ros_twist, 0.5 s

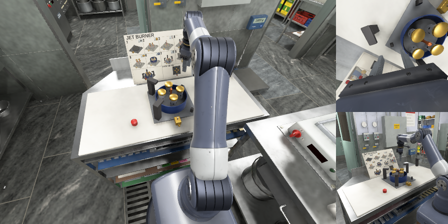R 637 -125 195, 1 1 -100, -75 67 0, 48. Base. Head -14 52. Camera 14 135 647, 60 -15 -79, -24 -97 0

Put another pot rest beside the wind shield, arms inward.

twist: {linear: {x: -0.013, y: -0.173, z: -0.062}, angular: {x: -0.01, y: 0.01, z: 0.02}}
gripper: {position: 0.048}
cmd_vel: {linear: {x: 0.000, y: 0.000}, angular: {z: 0.000}}
head: {pan: 0.00, tilt: 0.00}
